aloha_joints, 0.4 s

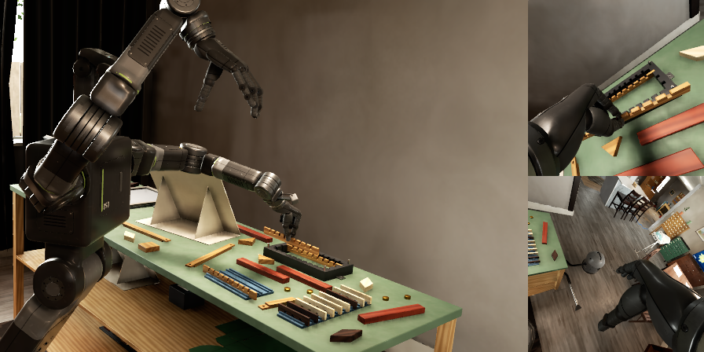R joints 130 43 -68 78 -93 114 -145, 423 -272 1470, 0 0 -100, 100 0 0, 96, tips 15 -12 123, 21 106 124, 4 106 125, -13 107 122, -28 104 102. L joints 73 71 -83 92 42 -74 85, 500 524 982, 4 6 -100, -58 -81 -7, 0, tips 15 -36 125, 17 -52 126, 6 -44 68, -10 -41 61, -22 -40 55. Torso joints 374. Base. Camera 678 -1458 1572, -14 97 -19, 99 16 7
[1.268, 1.231, -1.442, 1.599, 0.740, -1.290, 1.484, 0.00, 0.015, -0.036, 0.125, 0.017, -0.052, 0.126, 0.006, -0.044, 0.068, -0.010, -0.041, 0.061, -0.022, -0.040, 0.055, 2.275, 0.743, -1.192, 1.356, -1.619, 1.988, -2.530, 1.00, 0.015, -0.012, 0.123, 0.021, 0.106, 0.124, 0.004, 0.106, 0.125, -0.013, 0.107, 0.122, -0.028, 0.104, 0.102, 0.374, 0.000, 0.000, 0.000]

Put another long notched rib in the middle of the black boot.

[1.301, 1.098, -1.462, 1.157, 0.820, -1.076, 1.254, 0.00, 0.016, -0.042, 0.123, 0.017, -0.051, 0.125, 0.007, -0.044, 0.068, -0.010, -0.041, 0.060, -0.022, -0.040, 0.055, 2.277, 0.741, -1.192, 1.352, -1.619, 1.989, -2.532, 1.00, 0.015, -0.012, 0.123, 0.021, 0.106, 0.124, 0.004, 0.106, 0.125, -0.013, 0.107, 0.122, -0.028, 0.104, 0.102, 0.373, 0.000, 0.000, 0.000]
